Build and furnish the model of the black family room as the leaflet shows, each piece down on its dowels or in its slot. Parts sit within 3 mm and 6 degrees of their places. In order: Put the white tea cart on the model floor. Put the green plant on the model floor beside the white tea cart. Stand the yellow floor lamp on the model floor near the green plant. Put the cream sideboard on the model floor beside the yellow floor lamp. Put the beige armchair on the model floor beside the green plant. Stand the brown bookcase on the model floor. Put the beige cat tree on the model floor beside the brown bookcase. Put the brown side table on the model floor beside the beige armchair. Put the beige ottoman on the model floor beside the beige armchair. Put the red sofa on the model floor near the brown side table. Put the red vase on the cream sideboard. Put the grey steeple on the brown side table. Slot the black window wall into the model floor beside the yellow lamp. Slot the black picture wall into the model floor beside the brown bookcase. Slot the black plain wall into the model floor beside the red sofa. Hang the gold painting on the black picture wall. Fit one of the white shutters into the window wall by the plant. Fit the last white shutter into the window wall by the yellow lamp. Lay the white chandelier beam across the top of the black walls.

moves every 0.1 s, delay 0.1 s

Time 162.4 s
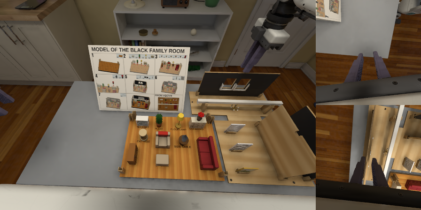C554 R594595365499600500497500400020e600528291 L400572298500600500521500402030e364531237 E502554

hold
hold
R500513499
R501526499
R501529499
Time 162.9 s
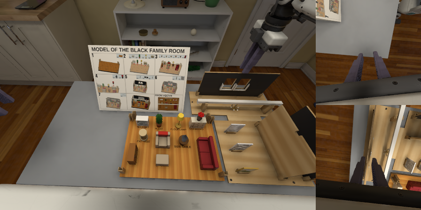C554 R594597366500600500497500400020e601529291 L400572298500600500521500402030e364531238 E502554

R500522500
R499512500
hold
R500500500
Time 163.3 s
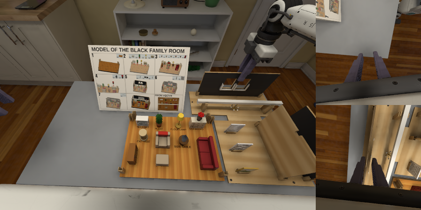C554 R594607365500600500497500400020e601534291 L400572298500600500521500402030e364531237 E502554

R501500500500500500480
hold
hold
hold
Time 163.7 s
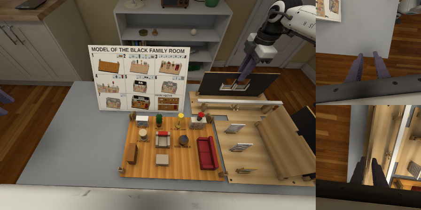C554 R595607365500600500497500400020e601534291 L400572298500600500521500402030e364531237 E502554

hold
hold
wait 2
R499487500
R499474500
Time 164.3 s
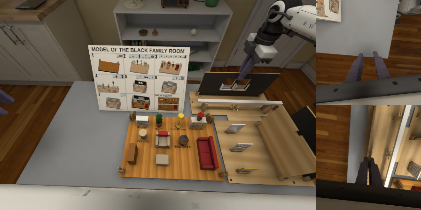C554 R594607365500600500497500400006e601534291 L400572298500600500521500402030e364531237 E502554

R500466500
R498467498
R493470490e509481493
R486473482
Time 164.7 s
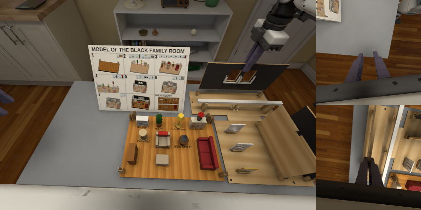C554 R594593364500600500497500400006e601528290 L400572298500600500521500402030e364531237 E502554

R480476474
R474478469
R466482468
R460485471
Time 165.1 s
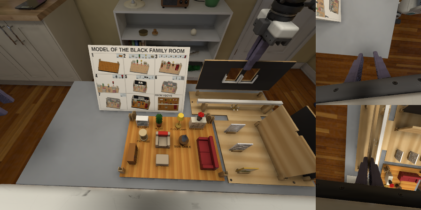C554 R584583353500600501497501400006e610521283 L400572298500600500521500402030e364531237 E502554

R455489475
R453492478
R451495481
R450497483
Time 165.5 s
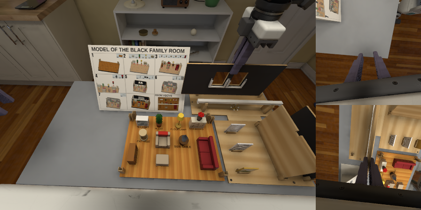C554 R562579341500600500497500400006e609517283 L400572298500600500521500402030e364531238 E502554

R449499484e480492513
R449499485
R450499486
R450500487
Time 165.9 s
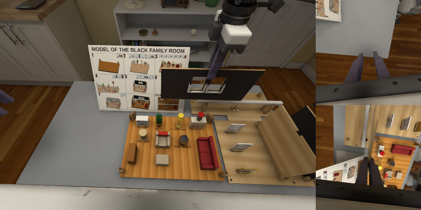C554 R539578334500600500497500400006e599514289 L400572298500600500521500402030e364531238 E502554

R451501486
R453503487
R461511489
R471519492
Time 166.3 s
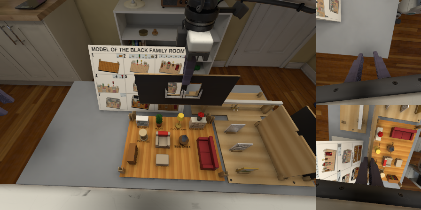C554 R519581328500600500497500400006e587514295 L400572298500600500521500402030e364531238 E502554

R484523495
R493522498
R499514500
hold
